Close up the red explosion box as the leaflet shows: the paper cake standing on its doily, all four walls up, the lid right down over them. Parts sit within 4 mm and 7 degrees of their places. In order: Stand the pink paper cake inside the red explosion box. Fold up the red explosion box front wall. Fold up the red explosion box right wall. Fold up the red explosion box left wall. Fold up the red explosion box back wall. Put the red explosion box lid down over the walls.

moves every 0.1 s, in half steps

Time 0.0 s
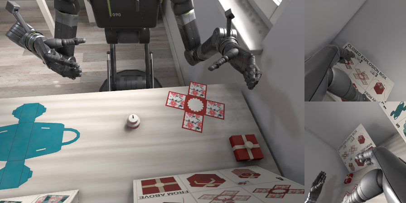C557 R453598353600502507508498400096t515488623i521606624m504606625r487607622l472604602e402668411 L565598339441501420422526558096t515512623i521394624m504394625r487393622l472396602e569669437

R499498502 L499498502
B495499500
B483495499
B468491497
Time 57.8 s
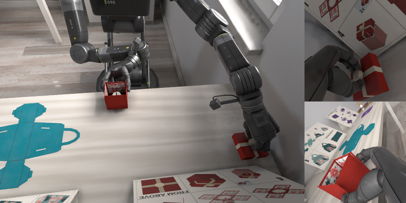C557 R475650360507518402400500492077t516502625i524593625m506593625r490543556l478542551e424664425 L592640305534594496473514595018t515470624i524438625m507437625r490460561l479460555e564605409

Rt499511500i500494500 L413442500500514500500t500491498l500500498e498492501
L392470499499518498500r500499497l500499498
L384486498499520498500t500489497i499505499m499505498l500499498
L382490498500520500500t500491497i499504499m499504498
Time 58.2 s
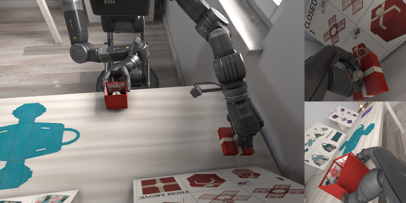C557 R474650360507518402400500492077t515502625i524593625m506593625r490543556l478542551e424663425 L573632304534594491485515598018t514470624i524437625m506437625r490459557l479459552e564606409

L382492498500518500500r500499499l500499499
L382490498500518500500
L384490500500518500500
L384490506498518501500t500490498i499505499m500505499r499499499e472500487
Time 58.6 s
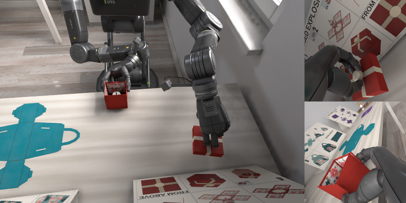C557 R474650360507518402400500492077t515502625i524593625m506593625r490543556l478542551e424663425 L549630303533594487497515599018t514470623i524437625m506437625r490458556l478458551e558608406

L386490514500518500500
L393488524500522500500
L397486531500528500500
L411488538500532500500m500506498r500499500
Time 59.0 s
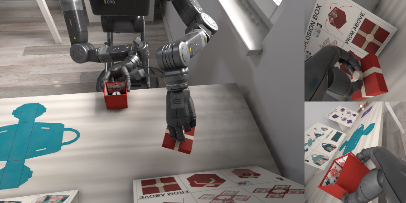C557 R474650360507518402400500492077t515502625i524593625m506593625r490543556l478542551e425663425 L527629307531593481513515598018t513470624i524438625m506437625r490458556l478458551e555609405

L419486544500536500500t501488496i499506498m500507497
L428486550499538498500t501486496i499507498
Rt501511501i500494501m499495500 L434486555498540499500t501485495m500508497
L437488560500540500500e524508512
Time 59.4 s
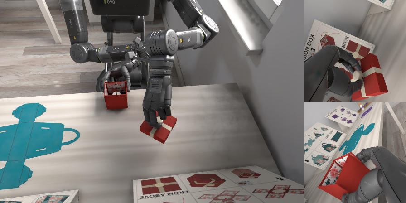C557 R474650360507518402400500492077t515502625i524593625m506593625r490543556l478542551e425663425 L514626315527593474535516592017t513470624i524438625m506437625r490457556l478458551e557612406

L439486566500540500500e524504512
L439484568499538498500
L438486570499540498500
L439490568500540500500
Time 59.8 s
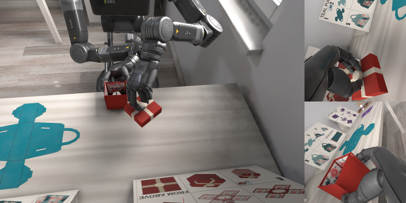C557 R474650360507518402400500492077t515502625i524593625m506593625r490543556l478542551e425663425 L499624329518592466562516577017t513469623i524438625m506437625r490457556l478458551e562613409

L441492565500540500500
L443496565500540500500
L445500564500540500500t501489497i499506499m500507498
L446506564499540498500t501487496i499506498m500507497
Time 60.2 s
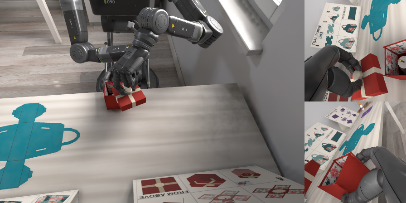C557 R474650360507518402400500492077t515502625i524593625m506593625r490543556l478542551e425663425 L487623342508592462581516557017t513469624i524438625m506437625r490457556l478458551e563615410

L446510562499538498500t501486496i499507498m500508497
L449512557500536500500t501488497i499506498m500507497
L454512552500534500500t500491498i499504499m500505498
L467508538500526500500
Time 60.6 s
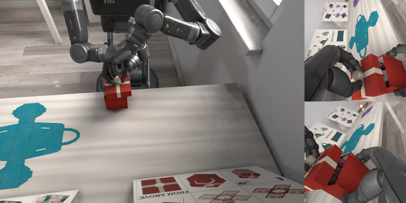C557 R474650360507518402400500492077t515502625i524593625m506593625r490543556l478542551e425663425 L477626353499592460593516534017t512470624i524438625m506437625r490457556l478458551e563618411

L482502519
Lt501490497
hold
hold
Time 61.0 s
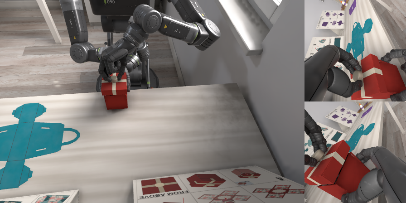C557 R474650360507518402400500492077t515502625i524593625m506593625r490543556l478542551e425663425 L475626356497592460594516529018t512470624i524438625m506437625r490457556l478458551e562619411

hold
L499498502
L501500502
hold
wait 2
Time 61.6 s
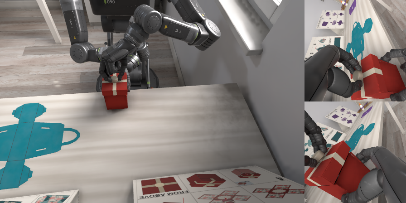C557 R474650360507518402400500492077t515502625i524593625m506593625r490543556l478542551e425663425 L475627355497592460594516529018t512470624i524438625m506437625r490457556l478458551e562619411

L498500501502502499500
L498504499507502502500
L499506496509502504500
L499508496509502504500
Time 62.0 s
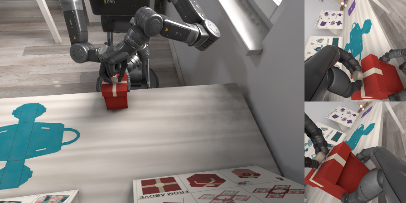C557 R474650360507518402400500492077t515502625i524593625m506593625r490543556l478542551e425663425 L475628355495593465595516528018t512470624i524438625m506437625r490457556l478458551e562619411

L498510499
L498510501502502499500
L499510502
L499510502
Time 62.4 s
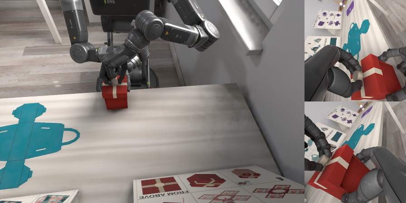C557 R474650360507518402400500492077t515502625i524593625m506593625r490543556l478542551e425663425 L475631355494594466595516528018t512470624i524438625m506437625r490457556l478458551e562620411

L498510501
L498510501
L498510501
L499510502
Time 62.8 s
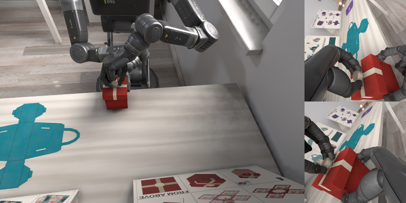C557 R474650360507518402400500492077t515502625i524593625m506593625r490543556l478542551e425663425 L475633355494594466595516528018t512470624i524438625m506437625r490457556l478458551e562622411

L499510502
L499510502
L500510500
L498510501
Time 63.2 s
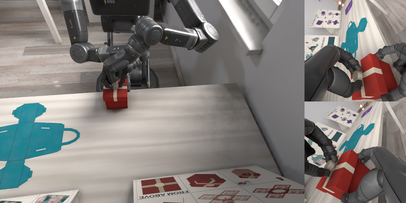C557 R474650360507518402400500493077t515502625i524593625m506593625r490543556l478542551e425663425 L475635354494594466595516528018t512470624i524438625m506437625r490457556l478458551e562623412

L498508501
Ri499494501m501495500 L499496502t502489497i500505498m500506498
L499496502t502488497
Li499505498m500507497
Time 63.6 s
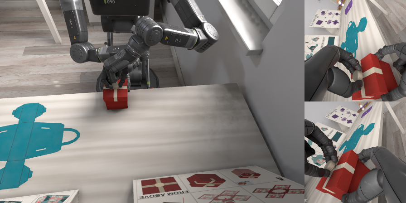C557 R474650360507518402400500493077t515502625i523593626m507593625r490543556l478542551e425663425 L475635354494594466595516528017t512470624i524438625m506437625r490457556l478458551e562623412

Lt502487496i499506498m500508497
Lt502487497
hold
Rt500508500i500496500m500497500 Lt501491498i499504499m500505498
Rt500502500i500499500m500499500 Lt500497499i500501500m500501500
Rt500499500i500501500m500501500 Lt500501500i500499500m500499500
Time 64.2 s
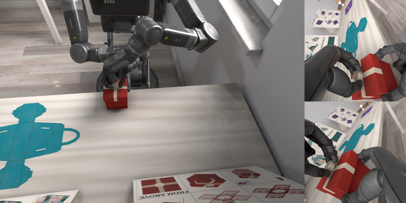C557 R474650360507518402400500493078t515501625i523594625m506594625r490543556l478542551e425663425 L475635354494594466595516528019t512471624i525438625m506437626r490457556l478458551e562623412

Rt500499500i500501500m500501500 Lt500501500i500499500m500499500
Rt500498500i500502500m500502500 Lt500502500i500498500m500498500
Rt500498500i500503500m500503500 Lt500502500i500497500m500497500
Rt500494500i500507500m500507500r500499502l500499501 Lt501506500i500493500m500493500r500501502l500501501
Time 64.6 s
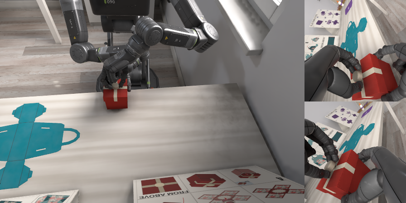C557 R474650360507518402400500492084t515498625i523597625m506597625r490543556l478542551e425663425 L475635355494594466595516528024t512473624i525435625m506434626r490457556l478458551e562623412

Rt500490499i500506500m500510500r500499504l501498503 Lt502511500i500490500m500490500r500503503l501502503
Ri501506499r500499503l501498506 Lt503512500i499492500m500493500r500502506l501502505
Ri501504499r500499506 Lt503510500i499495500r500500504l500500504
Rt500498499 Lt504508500r500500503l500500502
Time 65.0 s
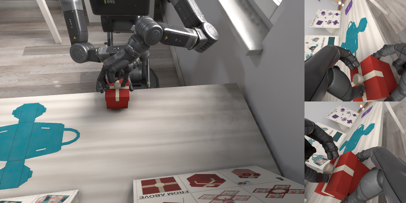C557 R474650360507518402400500492096t515489623i524605624m507606625r490541562l479540557e425663425 L475635355494594466595516528043t513484624i524426625m506425626r490459562l478460556e562623412

Rr500499505l500500502 Lr500500502l500500502
Rr500500502l500500502 Lt504503501r500500502
Rr500500502 Lt504502501r500500502l500500502
Lt504501501r500500502
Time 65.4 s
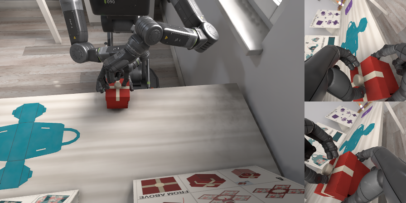C557 R474650360507518402400500492096t515488623i524606624m507606625r490540566l478540559e425663425 L475635354494594466595516528045t514485624i524425625m506425626r490459564l478460558e562623412

Lt504500501l501500501
Lt504500501r500500501
Lt504500501l501500501
R497498505 L499500502t504501501
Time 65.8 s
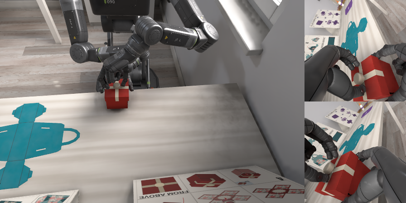C557 R474650360507518402400500492096t515488623i524606624m507606625r490540566l478540559e425663425 L475635354494594466595516528042t515482625i524425625m506425626r490459566l479461559e562623412

R496498516e501508512 L500486508
R496498530e501518527 L502468514
R492496550e502528545 L505442517t500500499
R486498564e498532556 L506428521t497498499
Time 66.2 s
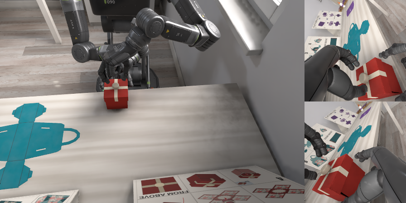C557 R473650367508519402400500492096t515488623i524606624m507606625r490540566l478540559e425667430 L476627357494594466595516528043t518484625i524425625m506425626r490459566l479460560e563620411

R475498569e489532561 L509418520
R468500560e483530560 L510422516
R470500545e487528559 L509434510t499499500
R477500531e492520550 L504454507
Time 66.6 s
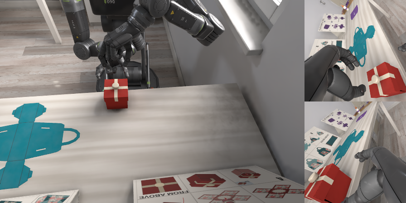C557 R468650378508519402400500492096t515488623i524606624m506606625r490540566l478540559e422673443 L478613360494594466595516528042t515482624i524425625m506425626r490459566l479460560e563612409

R486498516e497510530 L502476506
L501490502
hold
hold
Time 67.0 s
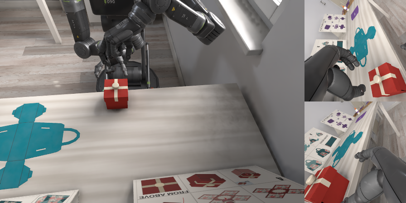C557 R467650380507518402400500492096t515488623i524606624m506606625r490540566l478540559e421674447 L479611360494594466595516528042t515482624i524425625m506425626r490459566l479460560e563610409

hold
hold
hold
hold
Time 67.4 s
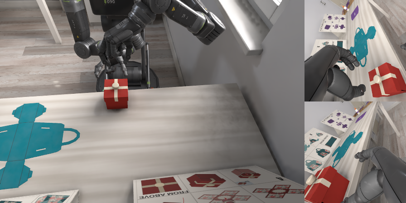C557 R467650380507518402400500492096t515488623i524606624m506606625r490540566l478540559e421674447 L479611360494594466595516528042t515482624i524425625m506425626r490459566l479460560e563610409

hold
hold
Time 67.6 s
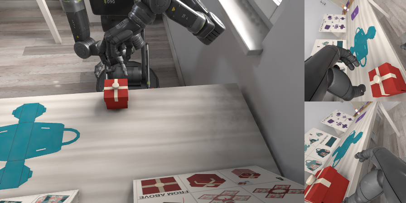C557 R467650379507518402400500492096t515488623i524606624m506606625r490540566l478540559e421674447 L479611360494594466595516528042t515482624i524425625m506425626r490459566l479460560e563610409

hold
hold
hold
hold
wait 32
done
